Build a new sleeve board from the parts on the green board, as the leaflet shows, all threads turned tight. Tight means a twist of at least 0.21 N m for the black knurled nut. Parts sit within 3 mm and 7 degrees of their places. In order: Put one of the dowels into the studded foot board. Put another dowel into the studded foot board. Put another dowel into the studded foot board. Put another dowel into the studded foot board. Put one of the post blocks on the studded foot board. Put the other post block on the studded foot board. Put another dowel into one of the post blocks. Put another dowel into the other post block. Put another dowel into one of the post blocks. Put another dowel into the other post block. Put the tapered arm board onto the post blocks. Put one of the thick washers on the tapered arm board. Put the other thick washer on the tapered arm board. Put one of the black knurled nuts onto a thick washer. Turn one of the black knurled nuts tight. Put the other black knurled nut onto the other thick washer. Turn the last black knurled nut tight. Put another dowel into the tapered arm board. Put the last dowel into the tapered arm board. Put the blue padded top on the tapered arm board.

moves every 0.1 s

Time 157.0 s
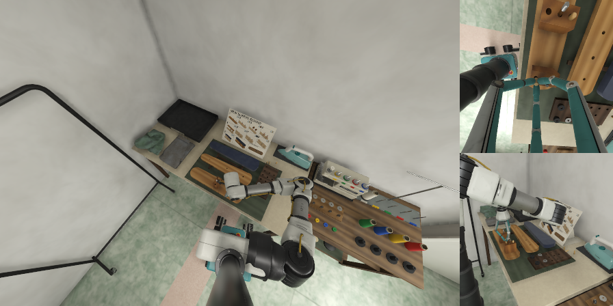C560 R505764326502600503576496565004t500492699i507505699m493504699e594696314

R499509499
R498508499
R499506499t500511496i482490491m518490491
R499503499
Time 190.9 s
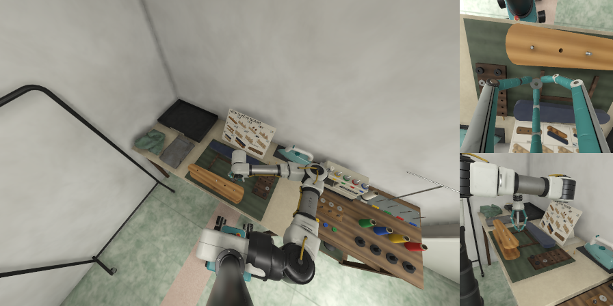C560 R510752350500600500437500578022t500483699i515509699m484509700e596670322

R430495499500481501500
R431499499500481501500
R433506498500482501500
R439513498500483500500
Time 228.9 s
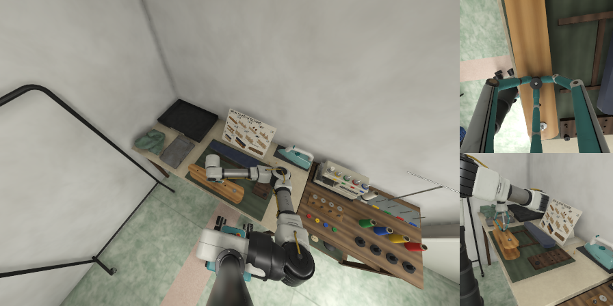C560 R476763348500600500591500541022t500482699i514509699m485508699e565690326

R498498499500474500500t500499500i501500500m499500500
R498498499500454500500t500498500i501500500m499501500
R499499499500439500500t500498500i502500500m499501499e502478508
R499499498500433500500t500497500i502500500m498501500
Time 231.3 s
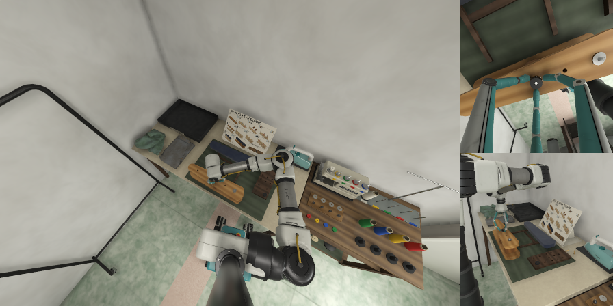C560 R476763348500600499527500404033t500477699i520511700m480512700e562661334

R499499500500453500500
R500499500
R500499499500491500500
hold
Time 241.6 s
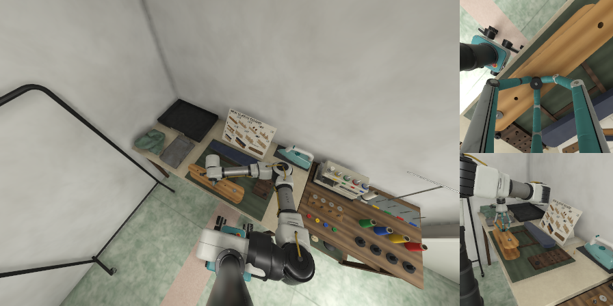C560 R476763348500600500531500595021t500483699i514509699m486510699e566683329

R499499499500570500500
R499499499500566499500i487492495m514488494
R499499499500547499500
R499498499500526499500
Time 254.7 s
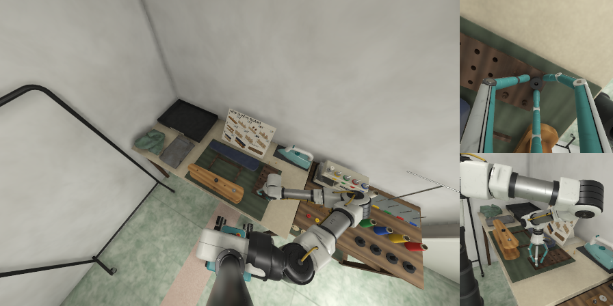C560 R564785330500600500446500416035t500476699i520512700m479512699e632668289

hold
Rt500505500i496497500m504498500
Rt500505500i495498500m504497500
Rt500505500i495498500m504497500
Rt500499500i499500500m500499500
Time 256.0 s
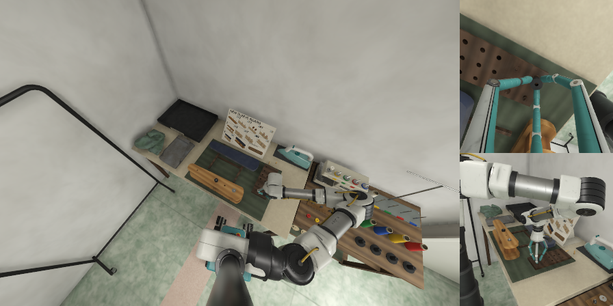C560 R564779330500600500449500414021t500484699i515508699m484510699e633665288

R490449500500470500500t500509497
R483447500500465500500
R476449500500463500500e495464511
R469452500500462500500
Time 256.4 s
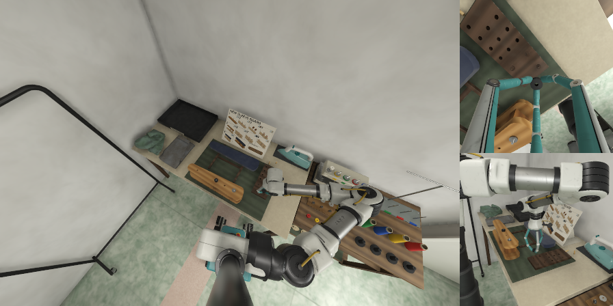C560 R558763330499600501487500401021t500484699i514508699m484509699e633655290

R464456501499462499500
R459461501499462499500
R455466501499463500500
R452470501500463500500
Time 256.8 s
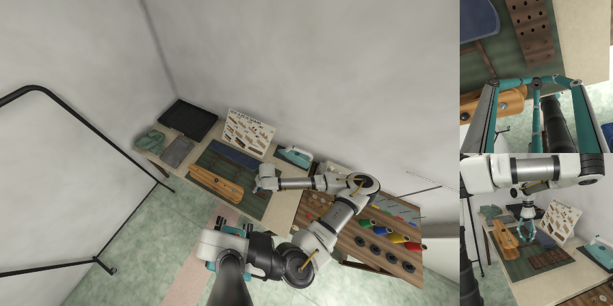C560 R545750331500600500530500405021t500484699i514508699m484509699e626645299

R450474501500463500500
R448478501500463500500e463481533
R445482502500463501500e459484533
R444487502500463501500
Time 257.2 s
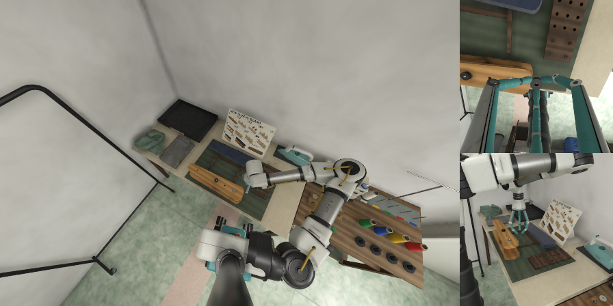C560 R528743331500600500568500427021t500484699i514508699m484509699e613638311

R444492501500463501500
R445500501500463500500
R452507500500467500500
R465514501500474500500
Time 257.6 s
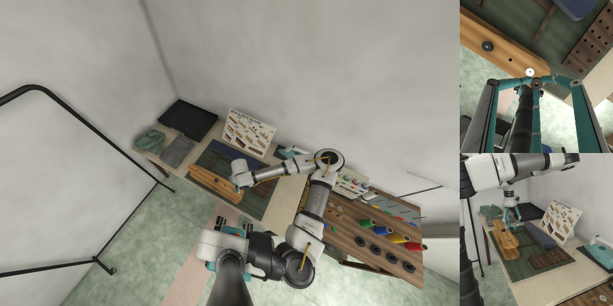C560 R511743331500600500592500460021t500484699i514508699m484509699e597637322

R479514500500484501500i488495496m513492495
R491510499500492501500
hold
hold
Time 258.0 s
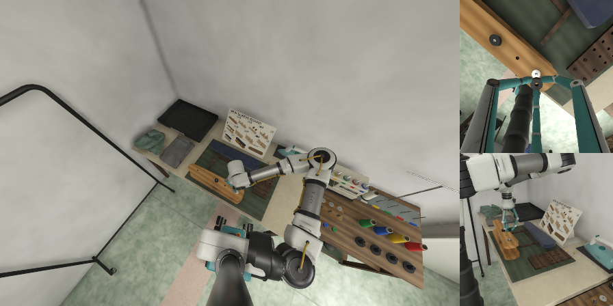C560 R508746331500600500595500470021t500484699i514509699m484509699e593640325

hold
hold
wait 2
R498508499
R498516499
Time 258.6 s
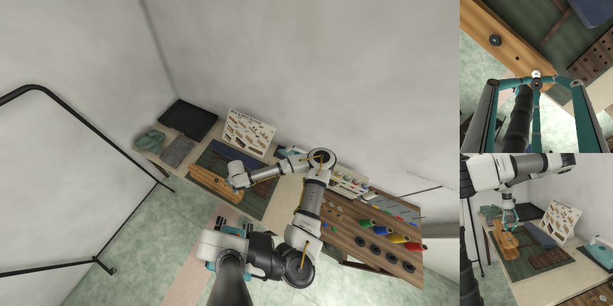C560 R508748331499600500595501470021t500484699i514509699m484509699e593641325

R498525499
R498528499
R498526499
R498523498
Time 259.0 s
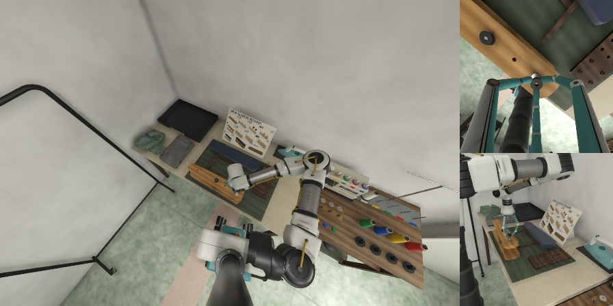C560 R507757331499600500595500470021t500484699i514509699m484509699e592647326

R498517499
R499512499
R499508499t500508498i488494496m514493495
R499507499e498502500
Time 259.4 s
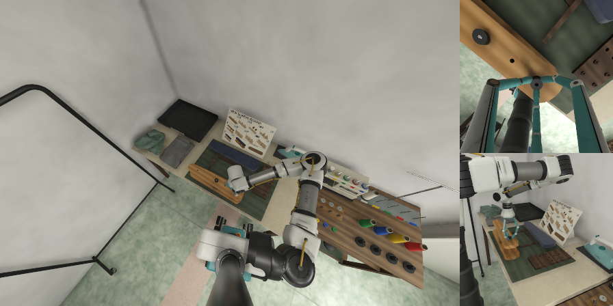C560 R507761331499600500595501470021t500484699i514509699m484510699e591651326

Re499500500
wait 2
Rt500509497i486493495m515491494
Rt500511496i484492494m517490493
Rt500512496i483491494m519489493
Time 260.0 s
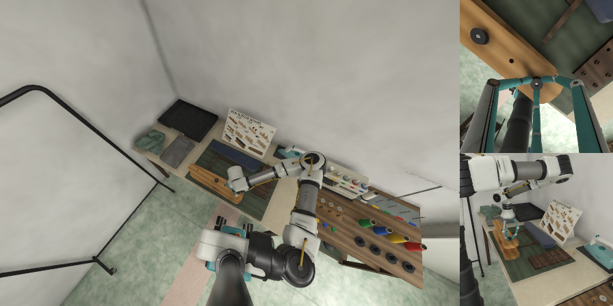C560 R507763331499600500595501470021t500484699i514508699m485510699e590651327

R499500499500512499500
R499500500500532499500m518490493
R500500500500552500500
R500500500500563500500i481492493m517488492
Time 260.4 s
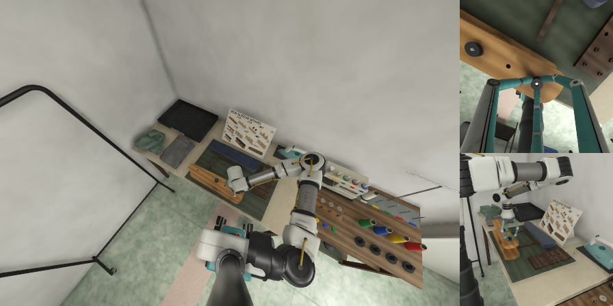C560 R508763331500600500583500444021t500484699i515508699m485511699e591654326

R500500499500567500500
R500500499500567500500
R500500499500567500500
R500500498500567500500i481493493m517488493
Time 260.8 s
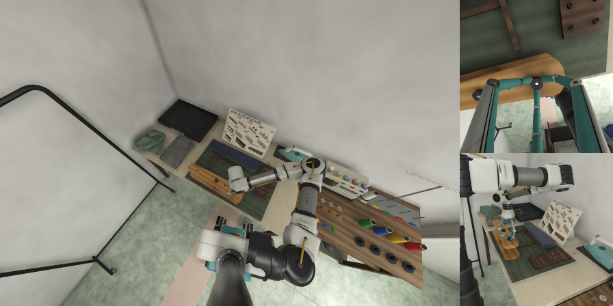C560 R508763331499600500520500402021t500484699i515508699m485510699e595661325

R500500498500567499500e507518495
R500500498500567499500
R499500498500568499500
R499500498500568500500
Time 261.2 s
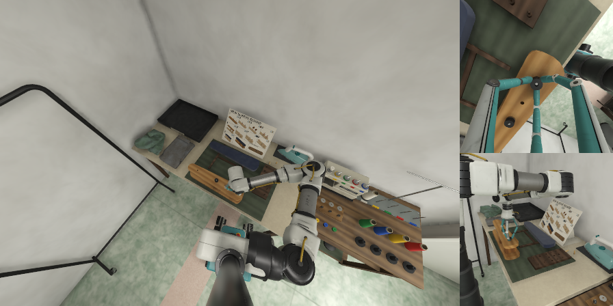C560 R508762331500600500446500416021t500484699i514508699m485510699e596666323

R499500498500568500500
R499500498500567500500t500509497i484495495m515490494
R498500498500567500500t500511497i483494494m516489494e503518494
R498499498500567500500t500509497i485495495m515490494
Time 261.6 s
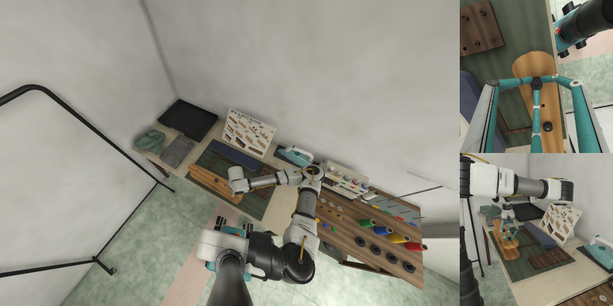C560 R508762331500600500405500470021t500484699i514508699m484510699e598674321

R498499498500567500500t500511496i483494494m517489493
R498500498500567500500t500512496i482493494m518489493
R498500498500567499500t500507498i488496496m513492495
R497500499500568499500
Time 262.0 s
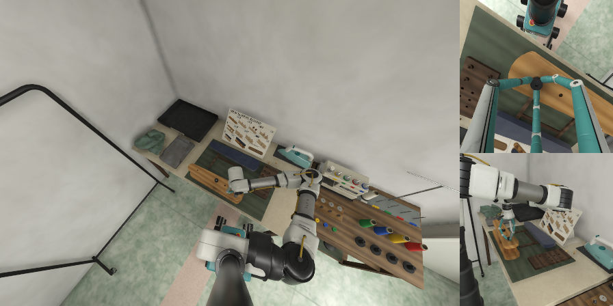C560 R508762330500600500416500554021t500484698i514509699m484510699e598681318

R497499499500568500500t500507498i487495496m514491495
R497499499500568500500t500509497i485494495m516489494e500522491
R498499499500567500500t500511497i483493494m518489493
R498499500500567500500i482493494m519488493
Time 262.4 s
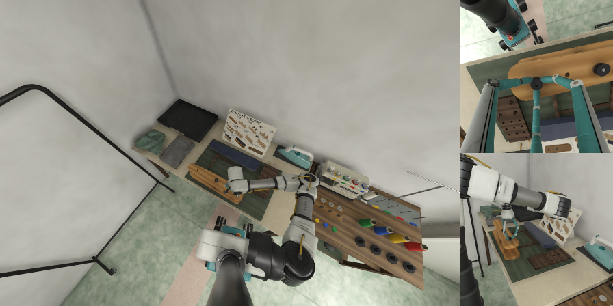C560 R507762330500600500478500598021t500484699i514509699m484510699e597688316

R498499500500567500500
R498499500501567499500m518489493
R498499500500567499500t499509497i484493494m516489494e496522489
R498499500500567499500t499508498i486494495m514490495
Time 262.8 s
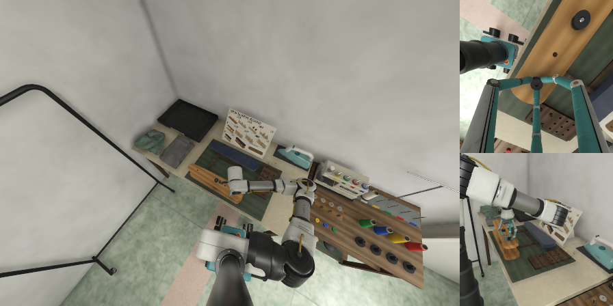C560 R507762331500600500553500585021t500485699i514509699m484510699e596697312

R499499500500556500500t500506498i488495496m513491495
R499500500501535500500t499508498i486494495m516490494
R499499499501516500500t499510497i484493494m517489493
Rt499508497i486495495m516490494
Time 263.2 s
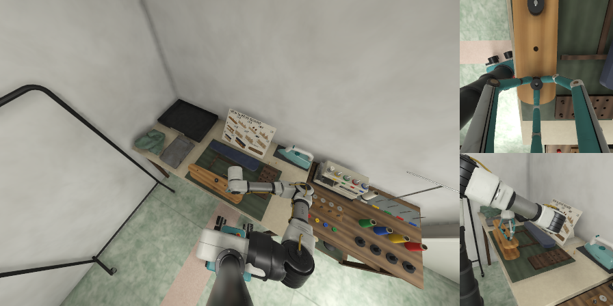C560 R507763331500600500587500549021t500484699i514508699m484510699e595702309

Rt499507498i488496496m514491495
hold
Rt500505499i490497497m511493496
R498500499500497500500t500502499i497499499m504498499
R498500499500492500500t500499500i501500500m499500500
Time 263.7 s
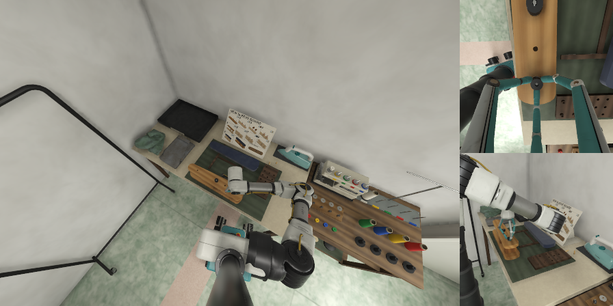C560 R507763331500600500587500550023t500484699i515509699m484511699e595702309

R498500499500473500500i501501500m499501500
R499500500500453500500t500498500i501501500m499501500e506479510
R499500500500438499500t500497500i502501500m499501500
R499499500500432500500t500497500i503501500m498501500
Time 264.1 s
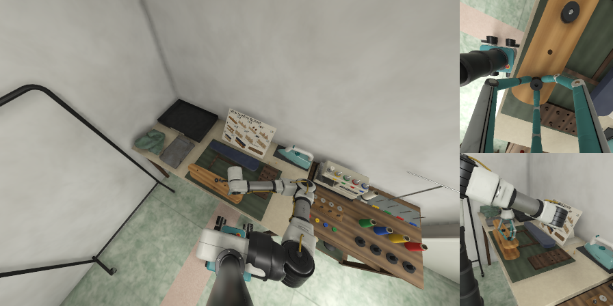C560 R507763331500600500550500587028t500481699i517510699m481512699e596697312

R499499499500431500500i502501500
R499499499499431500500t500498500i502501500m499500500
R499499499500430500500t500498500e504474510
R499499500500430500500t500498500
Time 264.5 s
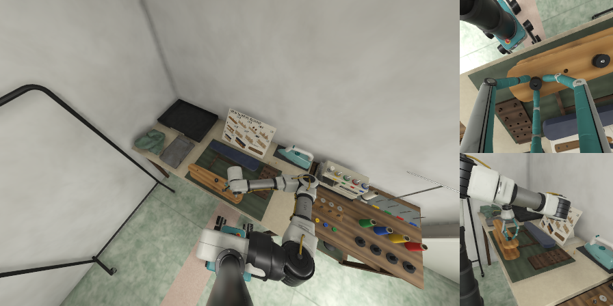C560 R507762331500600500472500596032t500478699i519511700m480512699e597689316

R499499499500430500500i501500500
R499499499500430500500
R499499499500430500500
R499499499500430500500e500474508
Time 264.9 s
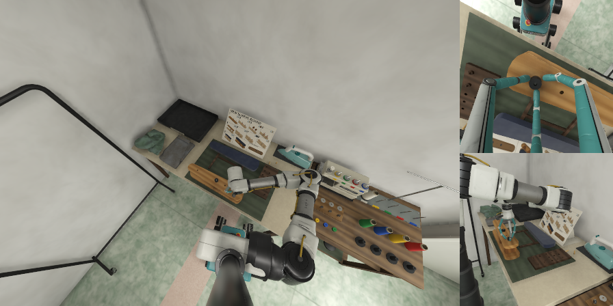C560 R507762331500600500411499545033t500477699i520511700m480512699e597681319

R499499499500431499500
R499499500500431499500
R499499500500430499500
R498499499500430500500
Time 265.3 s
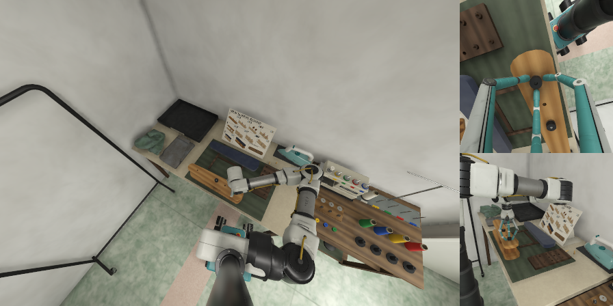C560 R507762331500600500406500467033t500477699i520511700m480512699e596673322

R499499499500430500500
R499499499500430500500
R499500499500430500500e497477505
R499499499500430500500
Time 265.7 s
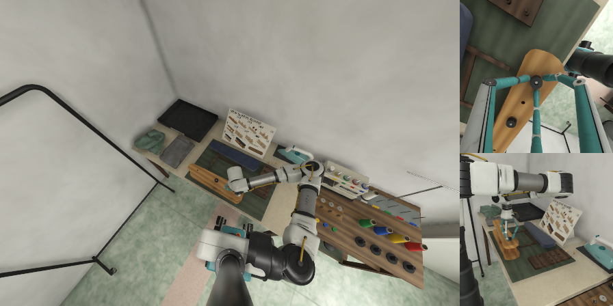C560 R507763331500600500459500409033t500477699i520511700m480512699e595666324

R499499500500430500500
R499499499500430499500
R498499499500430500500
R499499499500434500500
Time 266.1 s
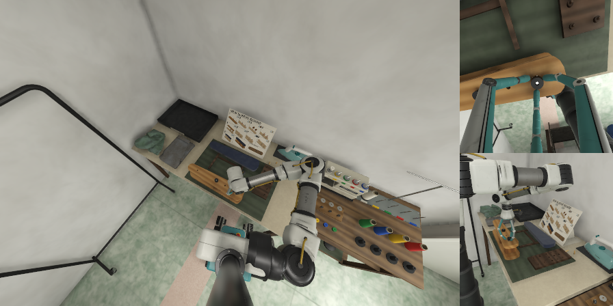C560 R507763331500600500538500408033t500477699i520511700m480512699e593659325

R499499499500453500500
R499499500500475500500
hold
hold
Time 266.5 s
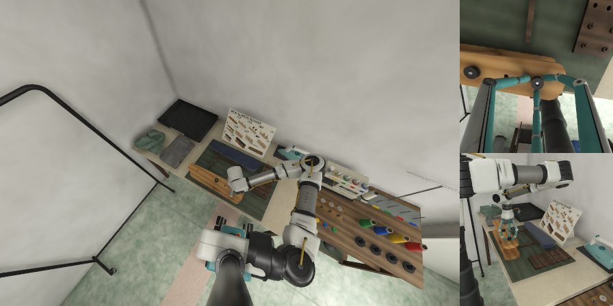C560 R507763331500600500565500424033t500477699i520511700m480512699e592656326

hold
R499499499
Rt500504500i496498500m504497500
R500499499500501500500t500509500m508495500
R500499499500503500500t500504500i496498500m504498500
R500499499500506500500t500504500i495497500m504498500
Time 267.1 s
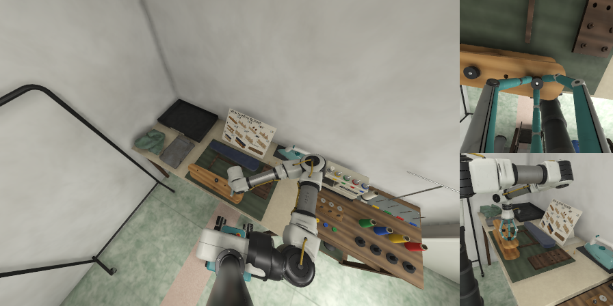C560 R507762331499600500564500423024t500483699i517510700m484509700e592656326

R500500499500518499500t500503499i495497498m505497498
R500500499500538499500t500509497i488494495m512493495
R500500499500555499500t500512496i485493494m515491494
R500499499500565500500m514492495e507517495
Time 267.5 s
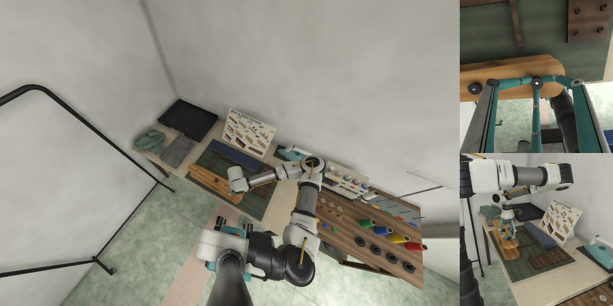C560 R508763331500600500542500409022t500483699i516508699m485508699e593659325

R500499499500568500500
R499499498500569500500t500512496i485492495m515492495
R499499498500569500500t500513496i483491494m517491494
R499499498500570500500t500515495i481490493m519490493
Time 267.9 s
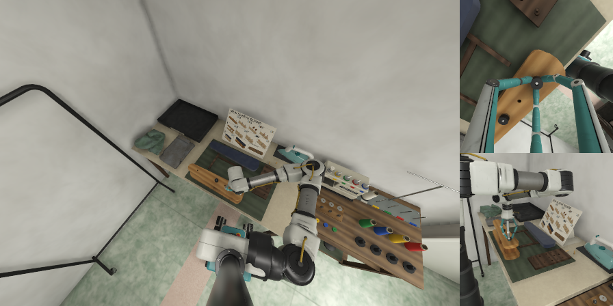C560 R508763331500600500457500410021t500483699i516509699m486508699e596665323

R499499498500570500500t500516494i480489492m520489492
R499499498500569499500
R498499498500569499500e504519494
R498499498500569500500
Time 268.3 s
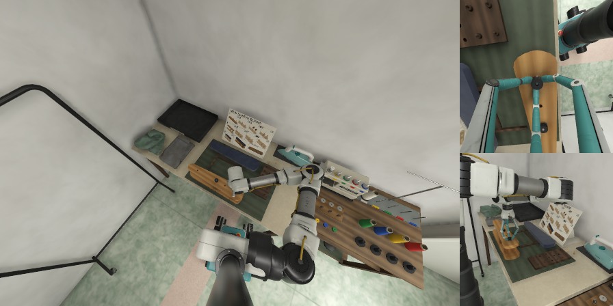C560 R508763331500600500405500469021t500484698i516509699m486508699e597673321

R498498498500569500500
R498498498500569500500
R498498498500570500500
R497498498500570500500e502521492
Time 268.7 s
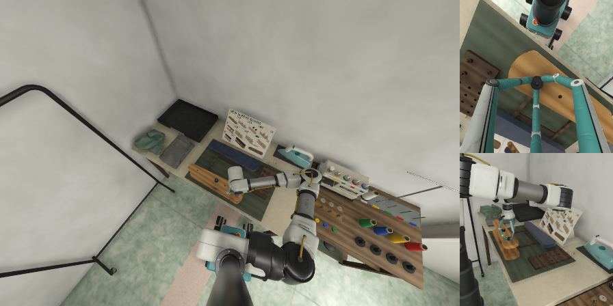C560 R508763331500600500412500547021t500484698i516509699m486508699e598680318

R497498499500570500500
R497498499500569500500
R497498499500569500500
R498498499501569500500
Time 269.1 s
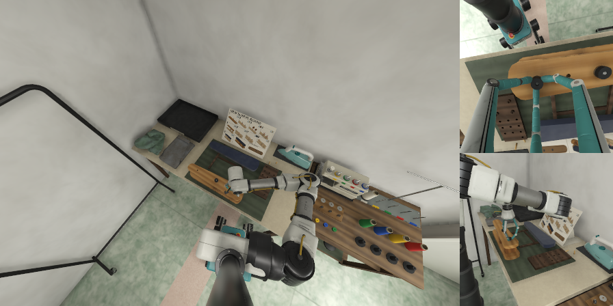C560 R508763331500600499473501596021t500484698i516509699m486508699e597688316

R498498500501569499500e498522490
R498498500500569499500t500512497i483490494m517491494
R498498500500569500500t500511497i485491495m515492495
R498498500500570500500
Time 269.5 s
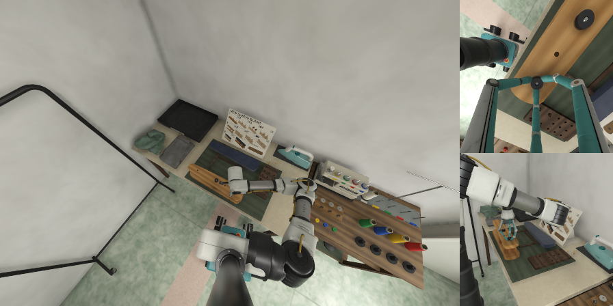C560 R508763331500600499550500587021t500483699i516508699m485508699e596696312

R498498500501558500500i486492495e498520489
R498499500501536500500t500511497i486493495m514493495
hold
R499498500500505500500t500512496i484491494m516491494
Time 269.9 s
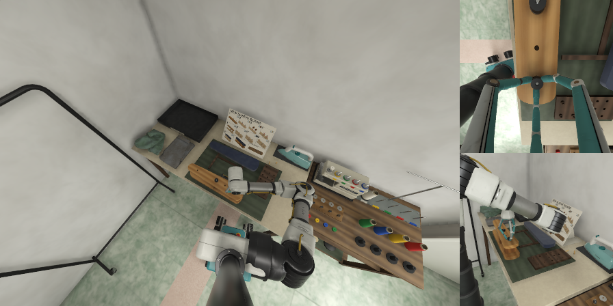C560 R507763331500600500586500551021t500484699i516509699m485508699e596702310

Rt500514495i482490493m518490492
Rt500515495i480489492m520489492
R499499500500499499500t500512496i485491494m515492494
R499499500500496499500t500504499i495497498m505497498
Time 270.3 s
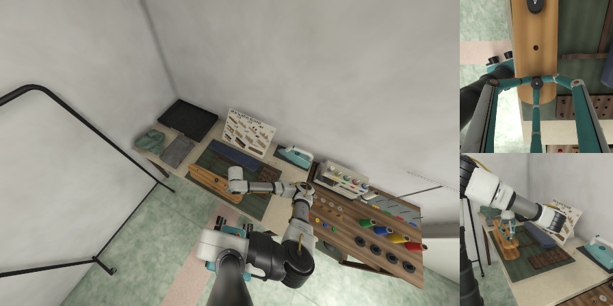C560 R507763331500600499587501550021t500484699i516509699m486508699e595702310

R499499500500491500500t500499500i501500500m499500500
R499499500500472500500t500498500i501501500m499501500
R499499500500453500500t500498500i502501500m499501500
R499499499500437500500t500498500i503501500m499502500e507475511
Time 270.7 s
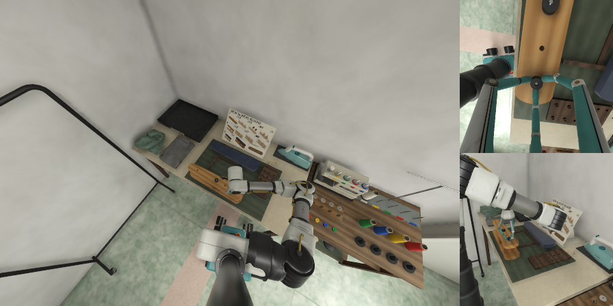C560 R507763331500600500571500571026t500481699i517510699m483508699e596699311

R499499499500432500500t500497500i503501500m498503500
R499499499500430500500
R499500499500430500500t500498500i501501500m498502500
R499500499500429500500e504474509
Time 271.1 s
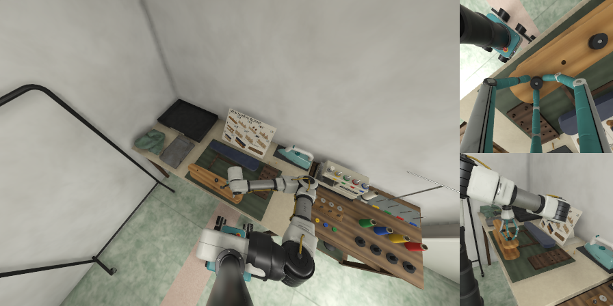C560 R508763331500600500499500600032t500478699i520511699m481511700e597690315

R499500499499429500500t500499500
R499499499499430500500
R499499499499430500500
R499499499500430500500e501475508
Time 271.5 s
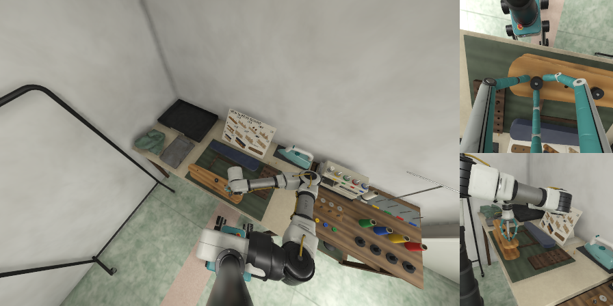C560 R508763331500600500426500568033t500477699i520511699m480511700e597683318

R499499499500429500500
R498499500500429500500
R498499500500430500500
R499499499500430500500
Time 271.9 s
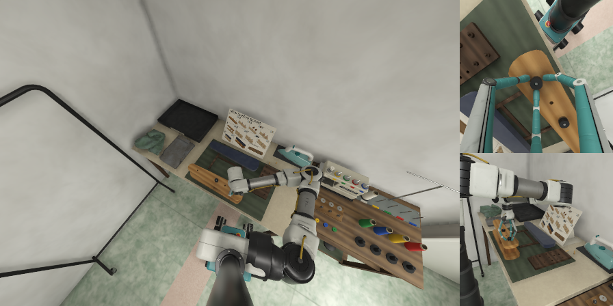C560 R508763331500600500400500492033t500477699i520511699m480511700e597675321

R499499499500430500500
R499499499500429500500
R499499499500429500500e497475506
R499499499500429500500
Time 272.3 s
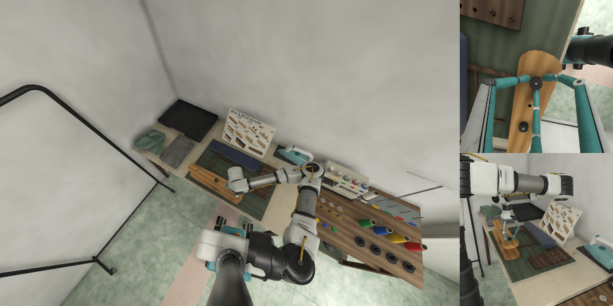C560 R508763331500600500438500422033t500477699i520511699m480511700e596668323

R499499499500430500500
R499499499500430500500
R499499500500430500500
R499499499500429499500
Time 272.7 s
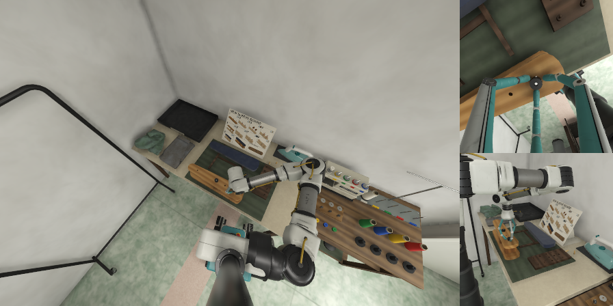C560 R508763331499600500514500401033t500477699i520511699m480511700e594660325

R498499500500433500500
R499499499500452500500
R499499499500474500500
hold
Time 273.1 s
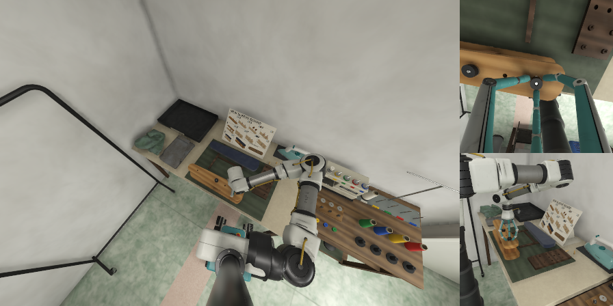C560 R508763331500600500569500427033t500477699i520511699m480511700e592655326

hold
hold
hold
R499499500500502500500t500504501i496498500m504497500
R498499500500503500500t500509501
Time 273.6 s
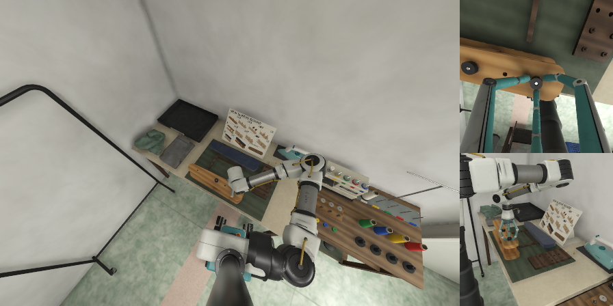C560 R508763331500600500570500428032t500478699i520511699m481511700e592655326

R498499499500505500500t500504500i496498500m504498500
R498499499500510500500i496498500m505498500
R499499499500528500500t500502499i499500500m501499500
R499499499500547500500t500510498i492496497m507495497
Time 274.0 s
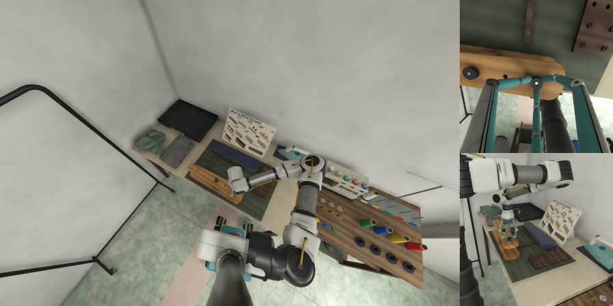C560 R508763331500600500560500420025t500482700i517509700m484510700e592656326

R499500499500561500500t500516496i484491494m514490494e506515496
R500500499500567499500t500519494i478488491m520488492
R500499499500570499500
R500499498500570499500
